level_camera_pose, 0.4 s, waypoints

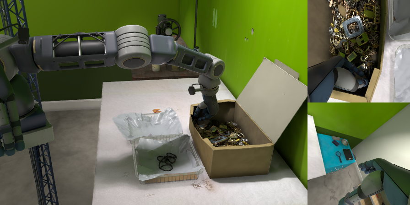R -232 263 447, 0 100 0, 56 0 -83, 81, tips 13 -10 103, 18 89 104, 3 90 105, -11 90 102. L 165 585 1091, -49 76 42, -71 -63 31, 1, tips 13 -29 104, 13 -49 106, 5 -36 62, -8 -34 56. Camera 645, 0 43 90, 100 1 0
R442566362500600500556500417081t500500500i500500500m500500500r500500500 L541646523451576542429437531001t500500500i500500500m500500500r500500500

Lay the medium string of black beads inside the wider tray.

L539649524450576542429436531001t499499501m500501500
